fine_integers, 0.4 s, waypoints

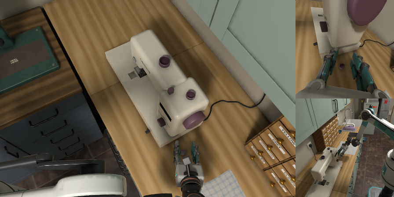R 695 -85 83, 44 70 -56, 85 -53 0, 48. Camera 444 -221 1016, 22 37 -90, 87 -49 1
69526,-8527,8321,-21257,-11742,-11315,4787

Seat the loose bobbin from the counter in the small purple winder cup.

69958,-8396,3876,-21256,-11741,-11315,4787
